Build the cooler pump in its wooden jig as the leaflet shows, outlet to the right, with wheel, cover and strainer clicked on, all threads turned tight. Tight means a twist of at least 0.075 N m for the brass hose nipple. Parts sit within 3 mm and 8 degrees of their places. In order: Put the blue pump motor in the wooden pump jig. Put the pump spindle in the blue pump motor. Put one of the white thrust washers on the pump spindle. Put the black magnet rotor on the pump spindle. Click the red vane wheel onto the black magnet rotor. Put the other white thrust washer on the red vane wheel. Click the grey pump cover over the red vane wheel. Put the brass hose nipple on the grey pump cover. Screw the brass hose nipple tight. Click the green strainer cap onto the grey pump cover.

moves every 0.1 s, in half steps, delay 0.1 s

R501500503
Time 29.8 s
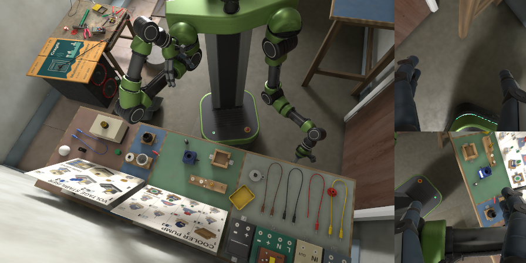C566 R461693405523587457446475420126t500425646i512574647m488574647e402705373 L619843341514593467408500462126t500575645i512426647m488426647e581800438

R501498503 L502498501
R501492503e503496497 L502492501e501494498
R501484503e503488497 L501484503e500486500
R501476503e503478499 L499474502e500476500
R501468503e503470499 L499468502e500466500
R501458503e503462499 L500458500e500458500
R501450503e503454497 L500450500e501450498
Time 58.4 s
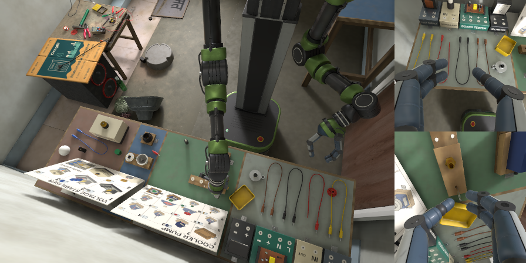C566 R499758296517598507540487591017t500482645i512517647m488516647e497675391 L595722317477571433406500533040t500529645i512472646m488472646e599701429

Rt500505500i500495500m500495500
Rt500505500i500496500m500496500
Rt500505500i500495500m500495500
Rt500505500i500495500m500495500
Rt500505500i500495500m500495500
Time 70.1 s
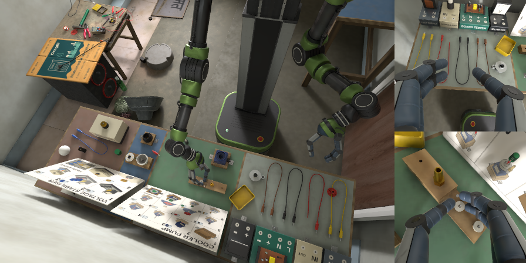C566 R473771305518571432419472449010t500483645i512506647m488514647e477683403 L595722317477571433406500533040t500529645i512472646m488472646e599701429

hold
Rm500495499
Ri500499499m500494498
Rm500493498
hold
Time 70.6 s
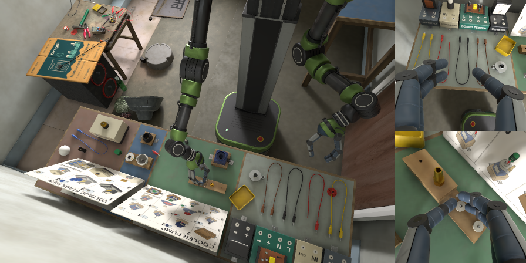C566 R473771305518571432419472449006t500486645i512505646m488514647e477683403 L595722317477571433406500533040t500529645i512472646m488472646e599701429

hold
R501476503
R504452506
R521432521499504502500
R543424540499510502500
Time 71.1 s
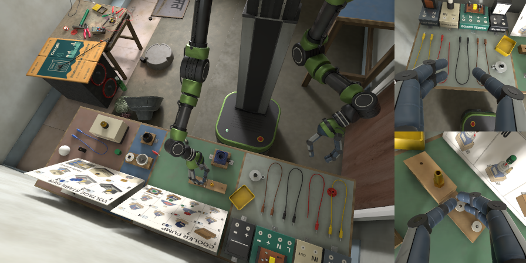C566 R474768305518571432419472449005t500486645i512504645m488513647e478684405 L595722317477571433406500533040t500529645i512472646m488472646e599701429

R570428563498516499500
R589432580498520499500
R602446590498522499500
R604458594498522499500
R595472585498520499500
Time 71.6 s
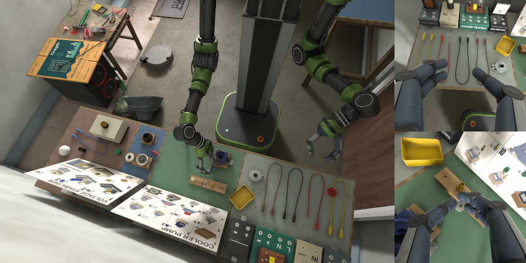C566 R486755315511571430414471457005t500486645i512504645m488513647e489697428 L595722317477570433406500533040t500529645i512472646m488472646e599701429

R579484571498516499500
R553492548498512499500
R529496529
hold
hold
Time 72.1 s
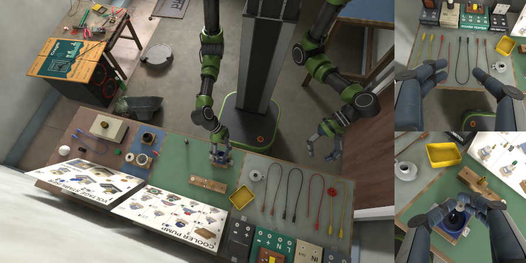C566 R500752328503571429410471467005t500486645i512504645m488513647e496701446 L595722317477570433406500533040t500529645i512472646m488472646e599701428

hold
hold
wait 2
R501500512
R504504520
R503510521
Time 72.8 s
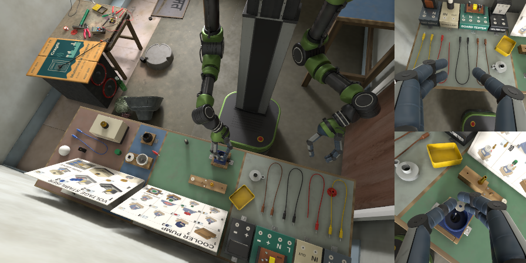C566 R500752328503570429410471467005t500486645i512504645m488513647e496701447 L595722317477571433406500533040t500529645i512472646m488472646e599701428

R503514517
R501514512
R501514507
R500514504
R501512503
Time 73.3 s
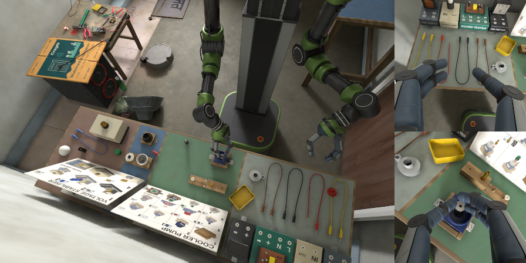C566 R501754331503570429410471467005t500486645i512504645m488513647e497701450 L595722317477571433406500533040t500529645i512472646m488472646e599701428

hold
R499504502
hold
hold
hold
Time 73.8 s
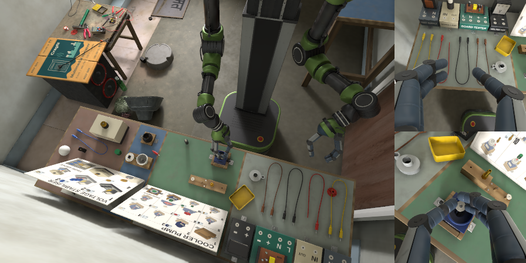C566 R501756331503570429410471467005t500487645i512504645m488514647e497701450 L595722317477570433406500533040t500529645i512472646m488472646e599701428

R498500504
R497500507
R494500508
R493500510t500501499m500495498
Rt500501500m500498500
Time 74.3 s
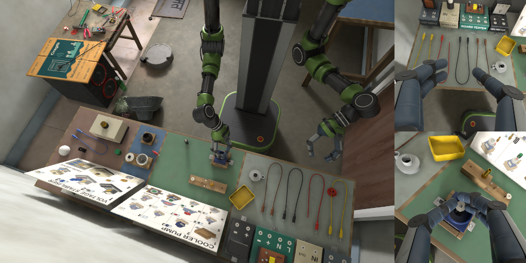C566 R500756332503570429410471467005t500487645i512504645m488514647e497701450 L595722317477571433406500533040t500529645i512472646m488472646e599701428

Rt500499500i500501500m500501500
Rt500498500i500503500m500502500
Rt500497500i500504500m500503500
Rt500496500i500505500m500504500
Rt500494500i500510501m500504499
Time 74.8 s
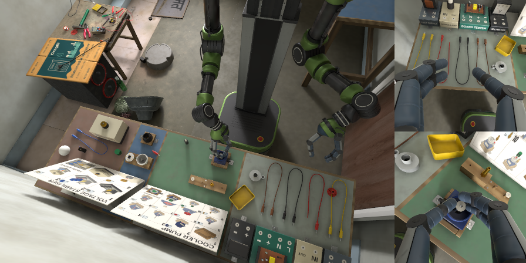C566 R499756332503570429410471467009t500485645i512506645m488516647e497701451 L595722317477571433406500533040t500529645i512472646m488472646e599701428

Rt500493500m500501499
Rt500493501i500507502
Rt500493501i500504501
Rt500493502
Rt500493502
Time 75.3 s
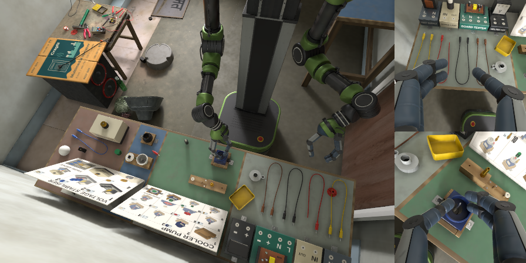C566 R499756332503570429410471467018t500481644i512516646m488518646e497701451 L595722317477571433406500533040t500529645i512472646m488472646e599701428

R501498503i500501500
R501482503
R498464504
R483454514500506500500t500495502
R458456525500512500500t500502500
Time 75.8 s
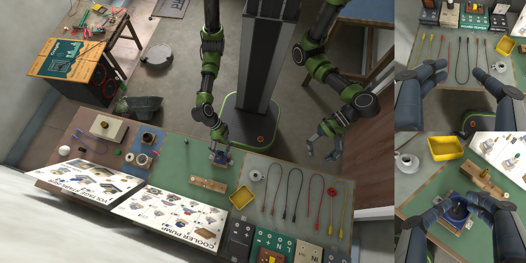C566 R499754333503571429410471467024t500476646i512518646m488518646e497701451 L595722317477571433406500533040t500529645i512472646m488472646e599701428

R430482543501520498500t500505499
R407506554501526498500t500502499i500504500m500504500
R394526564501530498500
R389536566500532500500
R386540567500534500500
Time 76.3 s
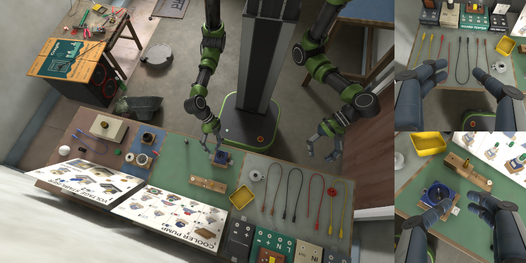C566 R486751340495571430406472478025t500478646i512520646m488520646e498701457 L595722317477570433406500533040t500529645i512472646m488472646e599701428

R388540568500534500500
R389540564500532500500
R397536563500530500500
R411532551500526500500
R430526543500522500500
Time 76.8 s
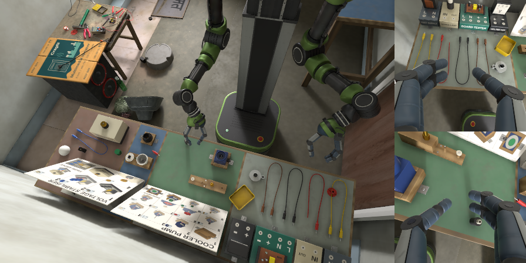C566 R464758352481571432404473499027t500477646i512522647m488522646e502701463 L595722317477570433406500533040t500529645i512472646m488472646e599701428

R454516528
hold
R490502508500504500500
hold
hold
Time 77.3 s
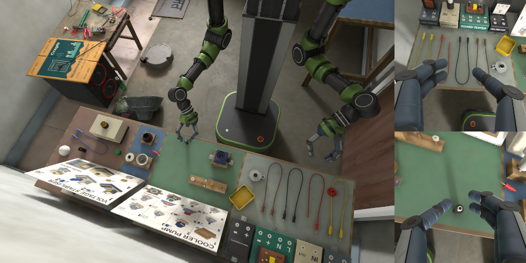C566 R455762357475571434404473508027t500477646i512522647m488522646e503701463 L595722317477571433406500533040t500529645i512472646m488472646e599701428

R501498503
R501500503
R501514503
R501530503499500502500
R498540504
R501540503
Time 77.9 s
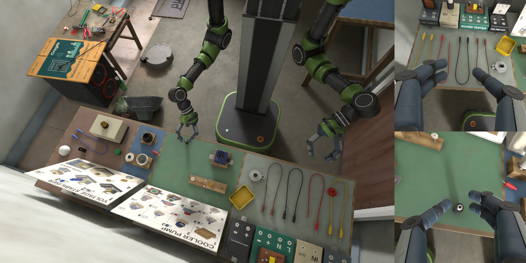C566 R455764358475571434404473508027t500477646i512522647m488522646e503701463 L595722317477571433406500533040t500529645i512472646m488472646e599701428

R501528503
R501516503
hold
Rt500505500i500496500m500496500
Ri500495500m500495500
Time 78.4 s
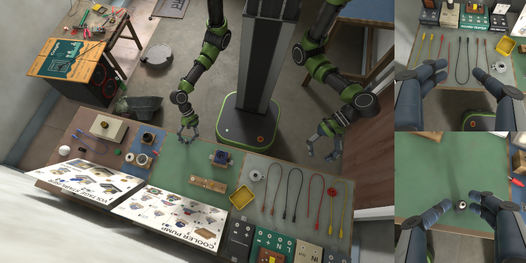C566 R455769358474571434404473508027t500477646i512522647m488522646e502701462 L595722317477571433406500533040t500529645i512472646m488472646e599701428

Rt500505500
Rt500505500i500495500m500495500
Rt500505500i500495500m500495500
Rt500505500i500495500m500495500
Rt500501500i500495500m500500499
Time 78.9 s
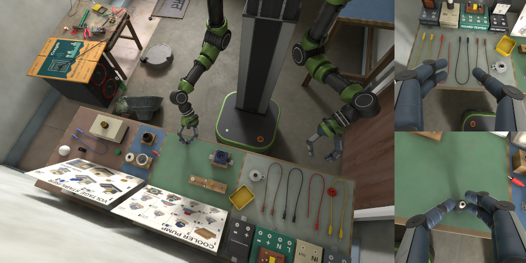C566 R454769358474571434404473508014t500484646i512515647m488516647e502701462 L595722317477571433406500533040t500529645i512472646m488472646e599701428

Ri500495500m500500499
Ri500495500
Ri500495500
Ri500495500
Rt500503499i500499500
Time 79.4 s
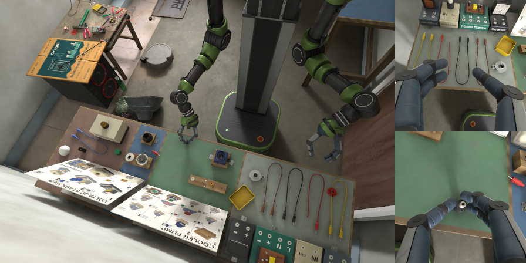C566 R454769358474571434404473508011t500485646i512508647m488517647e502701462 L595722317477571433406500533040t500529645i512472646m488472646e599701428

Rt500507497i500498498m500496499
Rt500510496i500496497m500494498
Rm500493498
Rt500506498m500491497
hold
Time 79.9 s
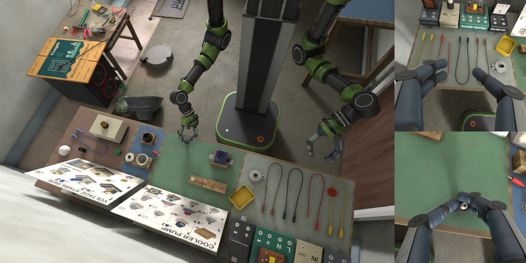C566 R454769358474571434404473508004t500489644i512503644m488518647e502701462 L595722317477571433406500533040t500529645i512472646m488472646e599701428

Rm500490497
hold
hold
R502480501
R507460499
R529444485500492500500
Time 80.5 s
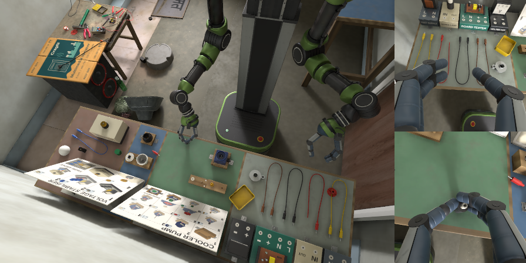C566 R454768358474571434404473508004t500489644i512503644m488517647e503701462 L595722317477571433406500533040t500529645i512472646m488472646e599701428

R555438470500482500500
R580440455500472500500
R597442447500466500500
R605442443500464500500
R608444442500462500500
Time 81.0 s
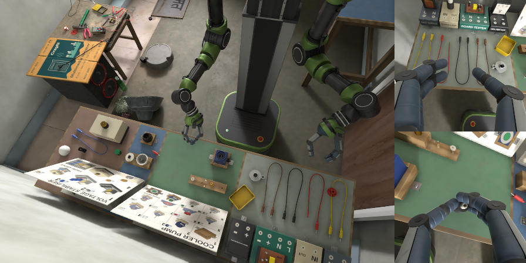C566 R465758352482571432404472497004t500489644i512502644m488517647e502701463 L595722317477571433406500533040t500529645i512472646m488472646e599701428

R605444443498464499500
R599448446498466499500
R584456455499470497500
R568464463501476498500t500504499m500490496
R544476476501484498500
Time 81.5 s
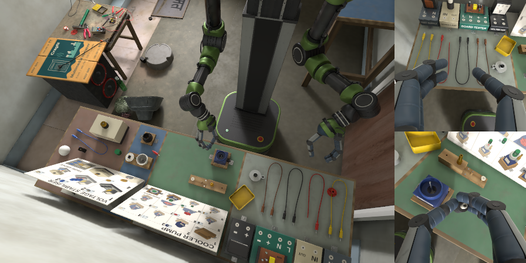C566 R486747340499571429407472474004t500489644i512502644m488517647e498701456 L595722317477571433406500533040t500529645i512472646m488472646e599701428

hold
R510494498
hold
hold
hold
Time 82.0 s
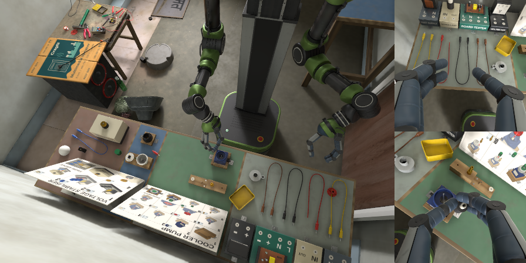C566 R491745338503571430409473469004t500488645i512502644m488516646e497701454 L595722317477571433406500533040t500529645i512472646m488472646e599701428

R514500493499500502500
R530500483500500504500
R547500473502500505500
R554502468503500508500
R548506471
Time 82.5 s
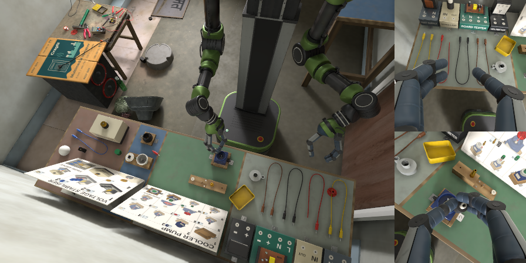C566 R495745335502571430409471469004t500488645i512502644m488516646e497701453 L595722317477571433406500533040t500529645i512472646m488472646e599701428

R536512479
R520514489501500503500
R511514496
R504512500
R501512503
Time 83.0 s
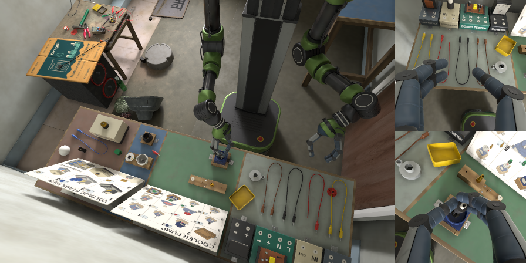C566 R501748331499572431410469469004t500488645i512502644m488516646e497701450 L595722317477571433406500533040t500529645i512472646m488472646e599701428

hold
hold
hold
hold
R498502505
R496506509
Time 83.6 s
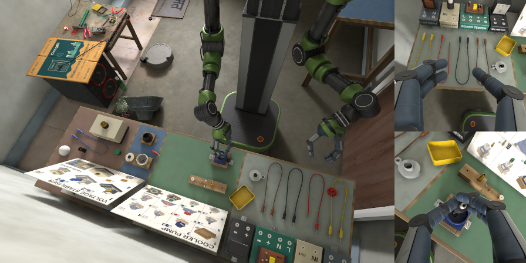C566 R501749331499572431410469469004t500488645i512502644m488516646e497701450 L595722317477571433406500533040t500529645i512472646m488472646e599701428

R497512512
R498516510
R498518508
R498518504
R498516504
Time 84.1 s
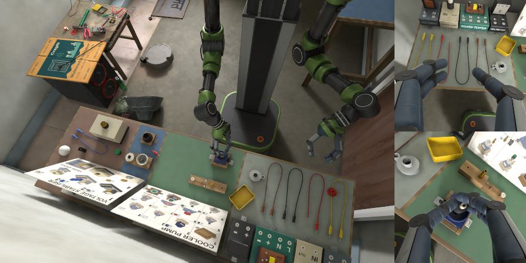C566 R500752332499572431410469469004t500488645i512502644m488516646e497701451 L595722317477571433406500533040t500529645i512472646m488472646e599701428

R499514502
R499514502
R501514503
R501510503
hold
